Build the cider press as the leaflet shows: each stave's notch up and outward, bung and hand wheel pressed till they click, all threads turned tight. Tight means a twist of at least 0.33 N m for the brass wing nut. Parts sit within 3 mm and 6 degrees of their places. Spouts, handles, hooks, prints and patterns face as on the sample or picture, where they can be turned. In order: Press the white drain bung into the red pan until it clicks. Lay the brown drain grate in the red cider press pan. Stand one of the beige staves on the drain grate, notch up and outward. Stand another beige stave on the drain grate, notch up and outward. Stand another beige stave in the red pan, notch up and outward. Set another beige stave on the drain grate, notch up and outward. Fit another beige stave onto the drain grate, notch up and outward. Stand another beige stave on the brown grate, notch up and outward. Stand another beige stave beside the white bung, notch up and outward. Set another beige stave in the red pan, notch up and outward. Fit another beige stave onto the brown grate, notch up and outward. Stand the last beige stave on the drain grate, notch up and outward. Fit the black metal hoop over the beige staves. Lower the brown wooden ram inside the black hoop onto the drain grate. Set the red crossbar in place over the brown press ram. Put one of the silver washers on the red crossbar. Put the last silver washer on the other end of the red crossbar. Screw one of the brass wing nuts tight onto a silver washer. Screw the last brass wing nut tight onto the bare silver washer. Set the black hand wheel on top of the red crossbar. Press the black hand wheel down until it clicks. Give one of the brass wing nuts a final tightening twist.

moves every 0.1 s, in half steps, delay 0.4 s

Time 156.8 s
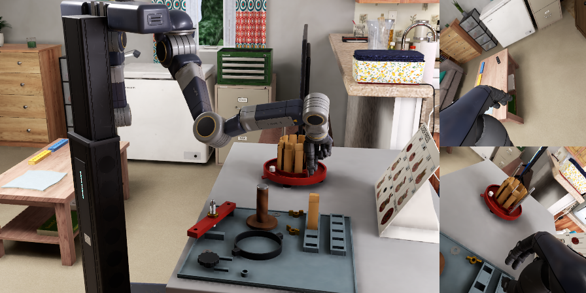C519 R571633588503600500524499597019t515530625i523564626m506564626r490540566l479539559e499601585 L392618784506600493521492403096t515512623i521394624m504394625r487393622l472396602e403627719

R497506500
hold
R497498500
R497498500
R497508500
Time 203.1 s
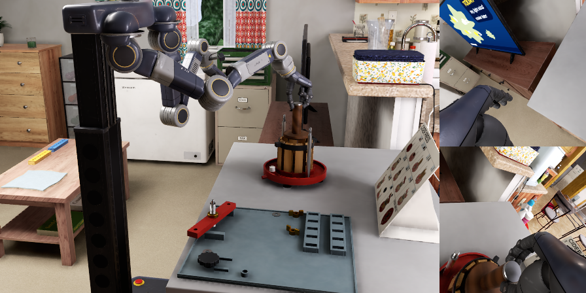C519 R575610690500600501592500539027t515524624i524566625m506566625r490543556l478542551e499585626 L500618771498600491437492422096t515512623i521394624m504394625r487393622l472396602e457627721

hold
hold
hold
R496508501
R496518501498502501500
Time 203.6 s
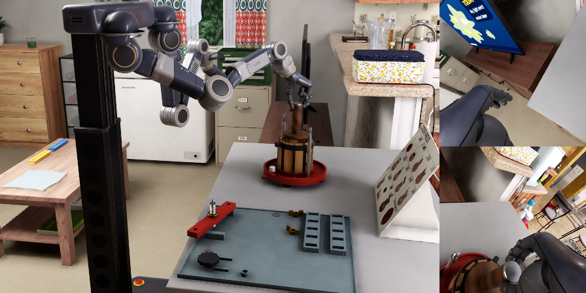C519 R575610691500600501592500539027t515524624i524566625m506566625r490543556l478542551e499585626 L500618771498600491438491422096t515512623i521394624m504394625r487393622l472396602e457627721

R496524499
R498526499500500500500
R497536497
R497548497
R497560497
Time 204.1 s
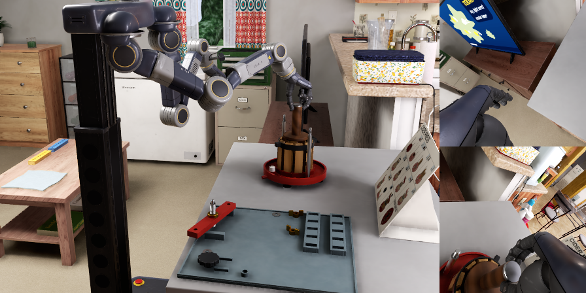C519 R575611690500600501592500539027t515524624i524566625m506566625r490543556l478542551e499585626 L500618771498600491438492422096t515512623i521394624m504394625r487393622l472396602e457627721

R498562499
R498556499
R498548499
R496536499e496506499
R496526499e498502499
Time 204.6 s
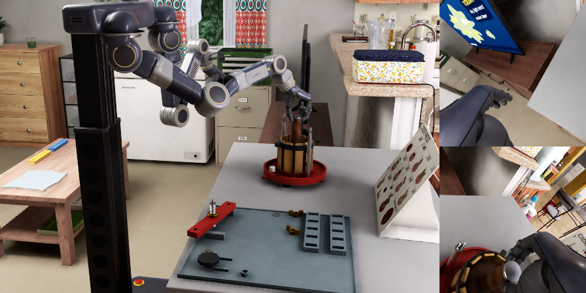C519 R575624690499600500592500539027t515524624i524566625m506566625r490543556l478542551e496590626 L500618771498600491438492422096t515512623i521394624m504394625r487393622l472396602e457627721

R498512499
hold
R498496499
hold
hold
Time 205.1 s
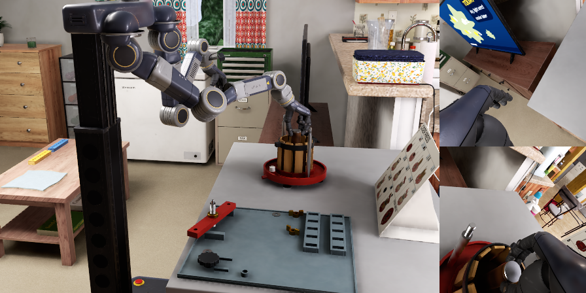C519 R575636691499600500592500539027t515524624i524566625m506566625r490543556l478542551e494594626 L500618771498600491438492422096t515512623i521394624m504394625r487393622l472396602e457627721

R497498497
R499500496
R499500496
R498502499t502516496i499492498m500492497
Rt500506499i500497499m500497499
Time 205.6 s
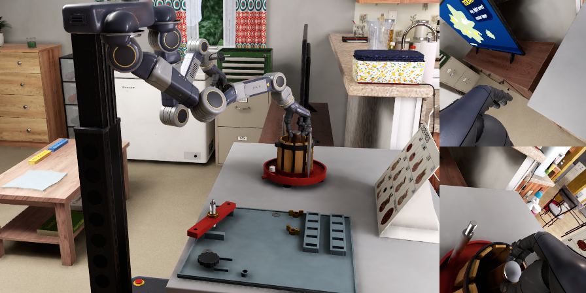C519 R575638691500600501592500539027t515524624i524566625m506566625r490543556l478542551e494594626 L500618771498600491438491422096t515512623i521394624m504394625r487393622l472396602e457627721

R496500499t500499500i500501500m500501500
R498498499t500498500i500502500m500502500
Rt500497500i500503500m500503500
Rt500496500i500504500m500504500
Rt500494500i499508500m500508500r500498504l501498502
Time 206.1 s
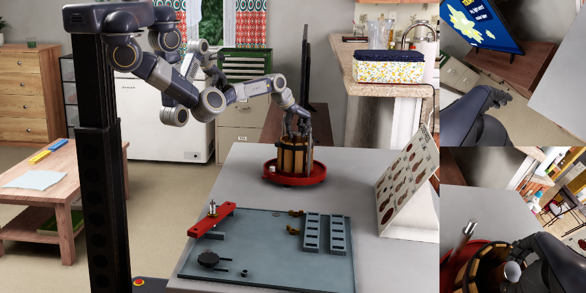C519 R575639690499600501592500539028t515524624i524567625m506567625r490543556l478542551e494594626 L501618771498600491438492422096t515512623i521394624m504394625r487393622l472396602e457627721

Rt500496500r500499503l501497503
Rt500498500r500498507l500498506
Rr500499504l500499504
hold
Rr500500502l501500502
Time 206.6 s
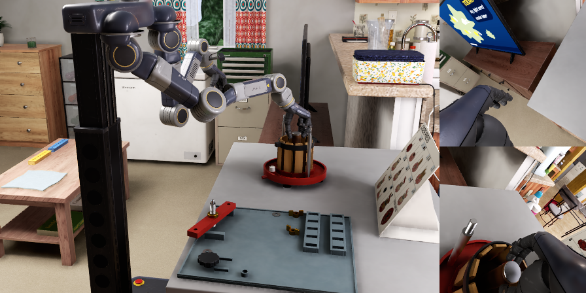C519 R575639690500600501592500539037t515519624i524571625m506571625r490543556l478542551e494594626 L500618771498600491438492422096t515512623i521394624m504394625r487393622l472396602e457627721

Rr500500502e507492488
Rr500500502e515480479
Rr500500502l500500502e523468471
Re520470476
R497498497502500499500r500499501e518472481
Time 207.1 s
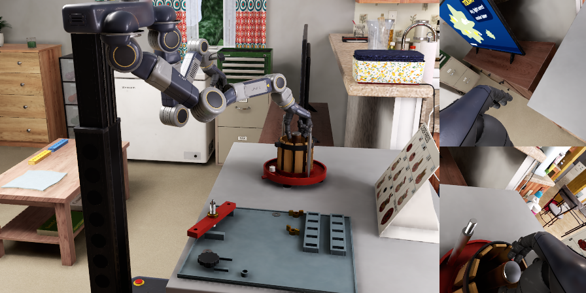C519 R575639690499600501592500539045t515516624i523577625m506577625r490541563l479539557e494594626 L500618771498600491438492422096t515512623i521394624m504394625r487393622l472396602e457627721

Rr500499501e518470483
R498498499e517466487
Re518464491
Re516464491
Re513470494
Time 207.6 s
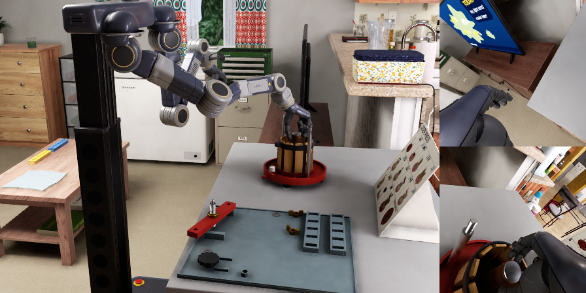C519 R575639690500600501592500539045t515516624i523577625m506577625r490541566l479539560e498588620 L501618771498600491438492422096t515512623i521394624m504394625r487393622l472396602e457627721

hold
hold
hold
R495480497
R492460492500502500500
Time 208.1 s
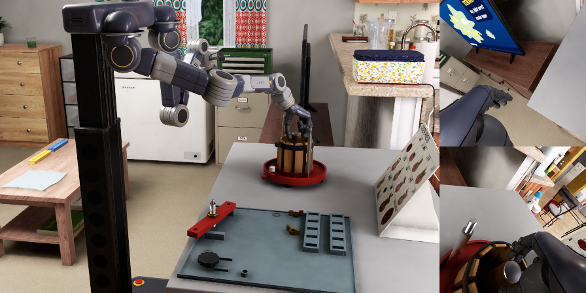C519 R575639690500600501592500539045t515516624i523577625m506577625r490540566l479539560e503579617 L500618771498600491438491422096t515512623i521394624m504394625r487393622l472396602e457627721

R477448469500508500500
R461452446500512500500
R447478427500516500500e490502418
R438506417498520501500
R435520414498522501500
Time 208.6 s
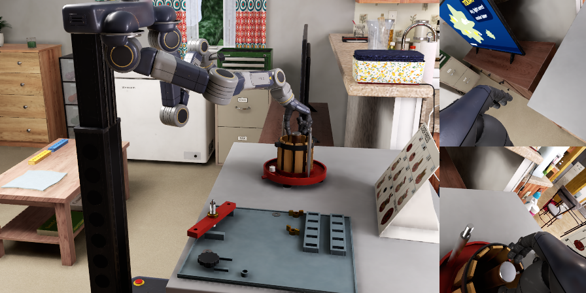C519 R574635690500600501592500538045t515516624i523577625m506577625r490540566l479539560e503577615 L501618771498600491438491422096t515512623i521394624m504394625r487393622l472396602e457627721

R436522416500522500500
R436522416501520502500e457528427
R435524414499520502500e452526428
R435524414499522502500e447528434
R433522414501522502500i500501500m500501500e440528438
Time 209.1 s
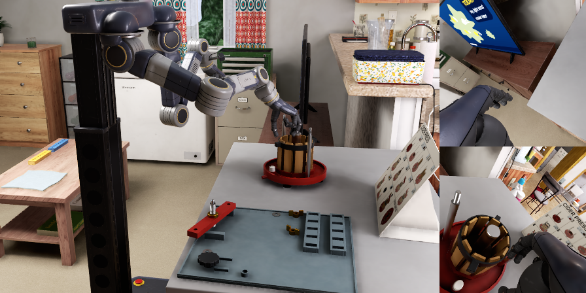C519 R559631669501600501598499521045t515516624i523577625m506577625r490540566l479539560e499580594 L500618771498600491437491422096t515512623i521394624m504394625r487393622l472396602e457627721

R435522414500520500500e434524441
R436522416498520501500e429522445
R436522416499522502500e426520448
R436522416499522502500e420516449
R438522415498520501500e417510452
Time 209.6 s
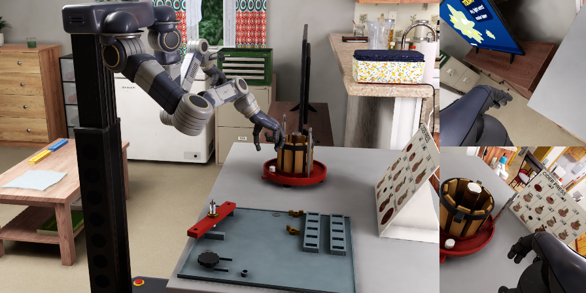C519 R543637646501600501600499501046t515516624i523577625m506577625r490540566l479539560e484588575 L500618771498600491438492422096t515512623i521394624m504394625r487393622l472396602e457627721

R438520417500520500500e413502455
R436522418501522502500e410496460
R436522418499522502500e408490465
R438522417498520501500e407484469
R438524417500520500500e406478474
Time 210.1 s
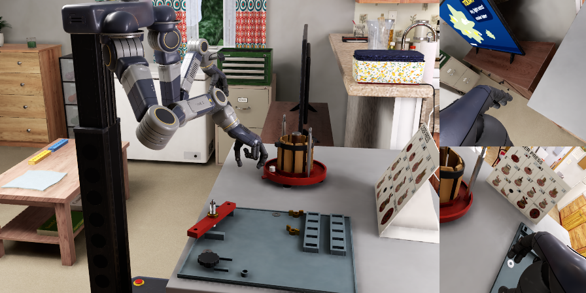C519 R526643623501600500598499481046t515516624i523577625m506578625r490540566l479539560e462593560 L500618771498600491438492422096t515512623i521394624m504394625r487393622l472396602e457627721

R439530419500520500500e407474479
R442538423499520502500t500499500e412476489
R448546431499518502500e425482498
R455552442500514500500e439488504
R472550464500510500500e465502507
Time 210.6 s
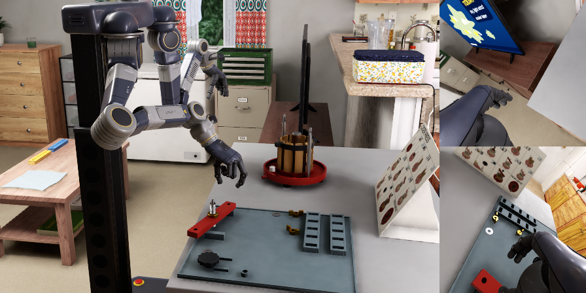C519 R511649602501600501593499464046t515516624i523577625m506578625r490540566l479539560e436590550 L500618771498600491438492422096t515512623i521394624m504394625r487393622l472396602e457627721

R488538485
R497520497
R498506501
hold
hold
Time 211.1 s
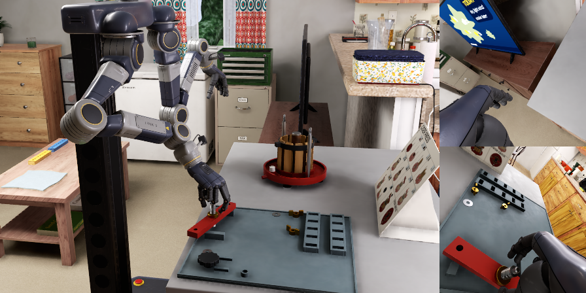C519 R498662586500600500587500451047t515516624i523578625m506578625r490540566l479539560e418586550 L500618770498600491438492422096t515512623i521394624m504394625r487393622l472396602e457627721

hold
hold
R501498502
hold
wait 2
R499512502
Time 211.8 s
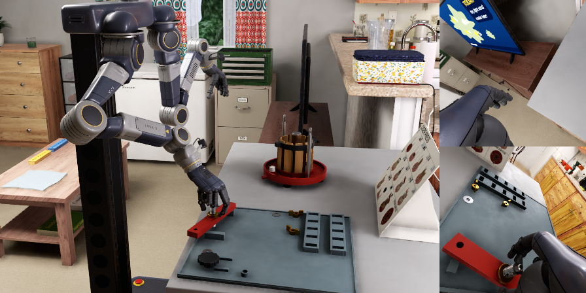C519 R498664585500600500587500450047t515516624i523577625m506578625r490540566l479539560e417587550 L500618770498600491438492422096t515512623i521394624m504394625r487393622l472396602e457627721

R499524502
R498526501
R496524501t500505500i500496500m500496500
R496518501i500495500m500495500
R498510501t500505500i500495500m500495500
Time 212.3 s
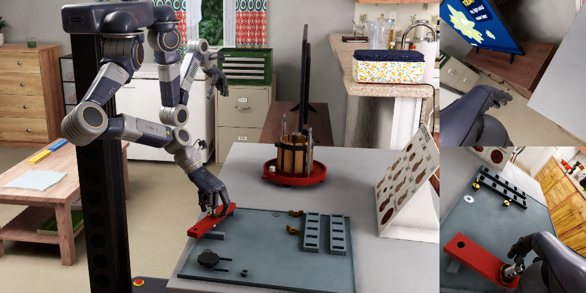C519 R498666586500600500587500450047t515516624i523577625m506578625r490540566l479539560e418588551 L500618770498600491438492422096t515512623i521394624m504394625r487393622l472396602e457627721

Rt500505500i500495500m500495500
Rt500504500i500495500m500495500
Rt500504500i500495500m500495500
Rt500500499i500499500m500499500
Rt501512498i500495499m500495498r500500499l500500499
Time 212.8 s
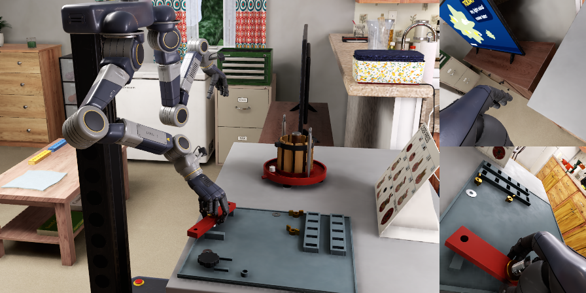C519 R498671586500600500587500450038t515520624i523573625m506573625r490540566l479539560e417590552 L500618770498600491437492422096t515512623i521394624m504394625r487393622l472396602e457627721

Rt502524493i499490497m500490496r500500497l501500497
Rt503532489i498485495m499485494
Rr500500497l501501497
R500496500i498484495m499484494r500500497l501500497
R498482501r500500497l501500498
R498466501r500500497l500500498
R500456500
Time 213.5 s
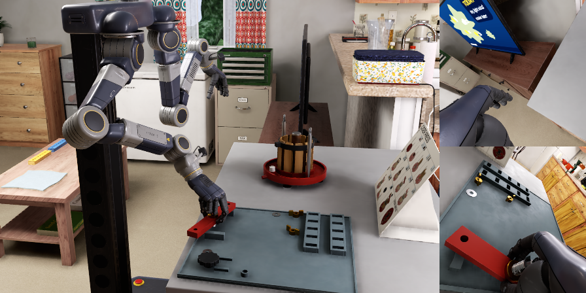C519 R498671586500600500587500450029t515525624i524569625m506569625r490540564l479539557e418591552 L500618770498600491438492422096t515512623i521394624m504394625r487393622l472396602e457627721

R498454501r500501497l500500498
R497468503
R499484502l500501498
hold
Rr499501499
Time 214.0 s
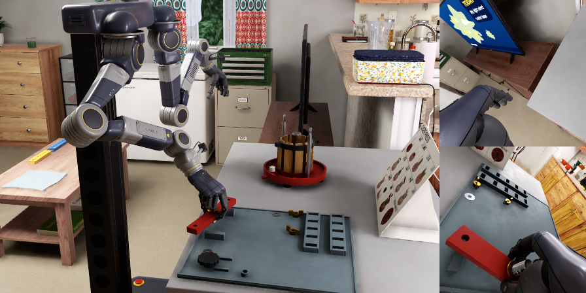C519 R498668585500600500587500450029t515525624i523569625m506569625r490540560l479539554e417588551 L501618770498600491438492422096t515512623i521394624m504394625r487393622l472396602e457627721

hold
Rl500501499
Rr500501499
hold
R499494502
hold
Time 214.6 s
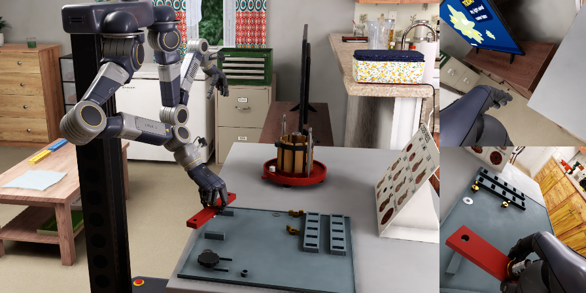C519 R498663585500600500587500450029t515525624i523569625m506569625r490542557l478541551e417587550 L500618770498600491438492422096t515512623i521394624m504394625r487393622l472396602e457627721

hold
R500474506
R504454514500498500500e516484490
R519438530498492501500e536488486
R533432547498488501500e556500491
R545434567500484500500e576512498
R551444575500482500500e588518505
R555452580500480500500e597522515
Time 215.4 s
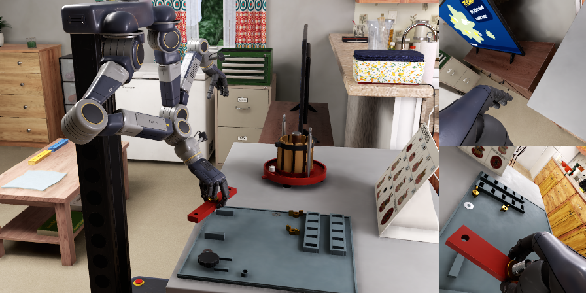C519 R499659587500600501587500451029t515525624i523569625m506569625r490542556l478541551e418586549 L500618770498600491438492422096t515512623i521394624m504394625r487393622l472396602e457627721

R555458580500480500500e599520523
R555460582500480500500e601516529
R557462580499480498500e601508535
R557464582499480498500e598502540
R557464582499480498500e594494543
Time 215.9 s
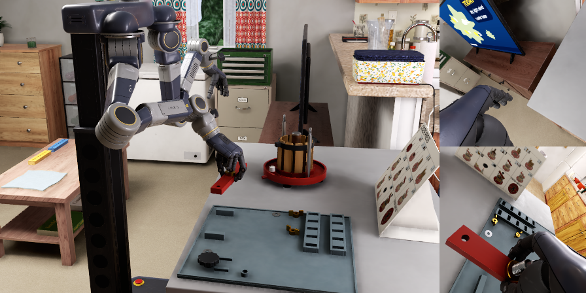C519 R513644606499600500594501466029t515525624i523569625m506569625r490542556l478541551e439589550 L501618770498600491437492422096t515512623i521394624m504394625r487393622l472396602e457627721

R555462582500480500500e589488546
R555462582502480499500e584482550
R557462582501480498500e578476551
R557464580499480498500e575472556
R557464580499480498500t502530490r500501499e567472556
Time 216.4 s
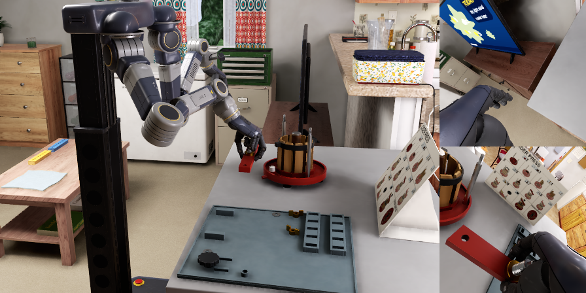C519 R529635628499600499599501485029t515525624i523569625m506569625r490542556l478541551e466591560 L501618771498600491438492422096t515512623i521394624m504394625r487393622l472396602e457627721

R557462580501480498500e562470560
R557462580501480498500e556466562
R555462580500480500500e551464565
R555462580500480500500e545466568
R557464580501480498500e540466572
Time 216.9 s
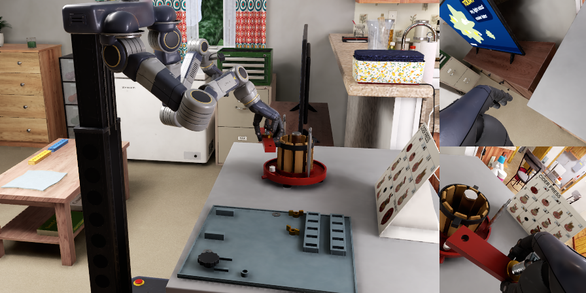C519 R543628648499600499600501502029t515525624i523569625m506569625r490542556l478541551e487585575 L501618771498600491438492422096t515512623i521394624m504394625r487393622l472396602e457627721

R556468578501480498500e535466575
R556470578499480498500e528468580
R554478577499482498500e521474584
R550488569501482498500e514478581
R535504544501488498500e506490559
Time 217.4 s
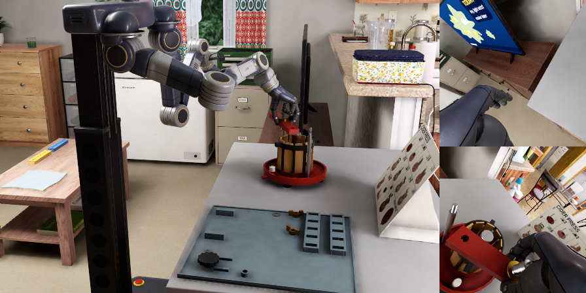C519 R560620671498600499598502521029t515525624i523569625m506569625r490543556l478541551e500576594 L501618771498600491438492422096t515512623i521394624m504394625r487393622l472396602e457627721

R518512520499494498500e501498535
R505510503
R499498496501500498500
hold
hold
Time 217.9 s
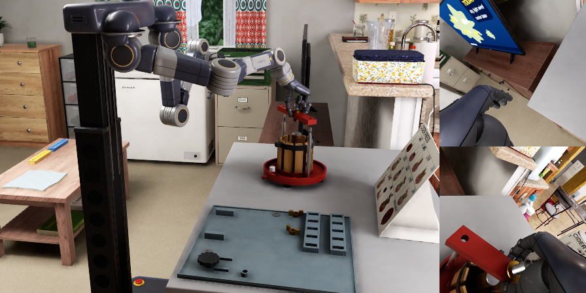C519 R574618691498600498593502537029t515525624i523569625m506569625r490543556l478541551e505570615 L501618771498600491438491422096t515512623i521394624m504394625r487393622l472396602e457627721

hold
hold
R497492497
R496490493
hold
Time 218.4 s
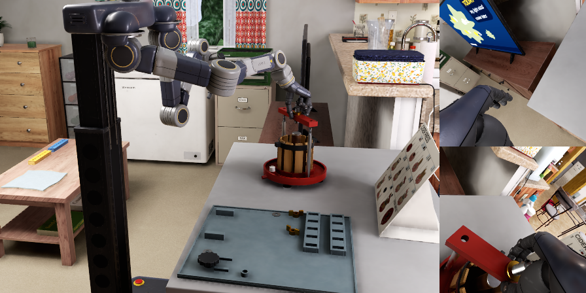C519 R575620691499600499593501538029t515525624i523569625m506569625r490543556l478541551e505570616 L501618771498600491437492422096t515512623i521394624m504394625r487393622l472396602e457627721

hold
hold
hold
R496496501
R494498502
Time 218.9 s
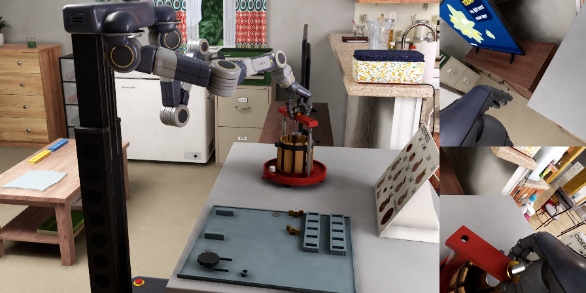C519 R575619690499600499593501537029t515525624i523569625m506569625r490543556l478541551e505570616 L501618771498600491438492422096t515512623i521394624m504394625r487393622l472396602e457627721

R494502500
R496506499
R498508499
R498506499
R496502499
hold
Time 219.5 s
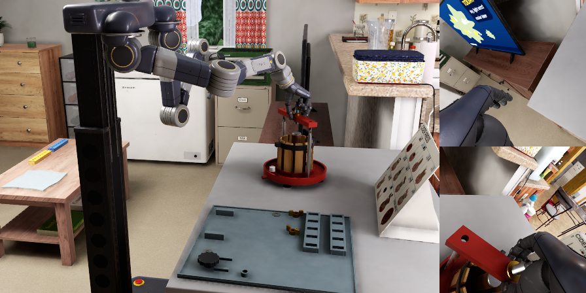C519 R574620691499600499593501538029t515525624i523569625m506569625r490543556l478541551e505571616 L501618771498600491438491422096t515512623i521394624m504394625r487393622l472396602e457627721

hold
hold
hold
R497500497
R497508497
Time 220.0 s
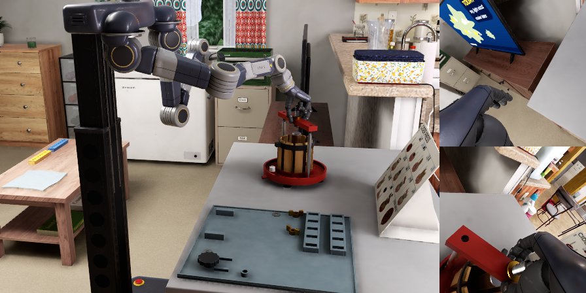C519 R574624691499600499593501537029t515525624i523569625m506569625r490543556l478541551e505572617 L501618771498600491438491422096t515512623i521394624m504394625r487393622l472396602e457627721

R497514497
R498510499
R495504497
R495496497
hold
hold
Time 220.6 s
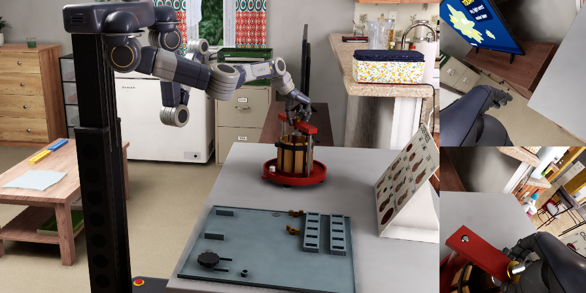C519 R574626691499600499593501538029t515525624i523569625m506569625r490543556l478541551e504574617 L501618771498600491438491422096t515512623i521394624m504394625r487393622l472396602e457627721

R498494499
R498500499t501523493i499488497m500488495
R496500499t500508498i500496499m500496498
Rt500499500i500501500m500501500
R495498497t500498500i500502500m500502500
